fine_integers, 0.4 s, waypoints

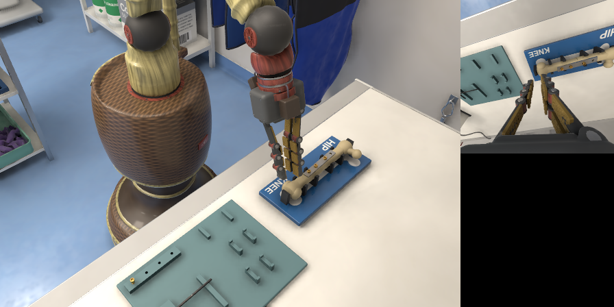R 590 -279 117, 29 -15 -94, 51 86 2, 17. Base. Camera 757 -825 730, -34 61 -72, 88 48 0
58969,-27899,11670,7449,27113,-952,1748,0,0,0

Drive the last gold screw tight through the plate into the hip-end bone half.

53887,-38776,11785,1661,27727,-3311,1750,-22,7,0
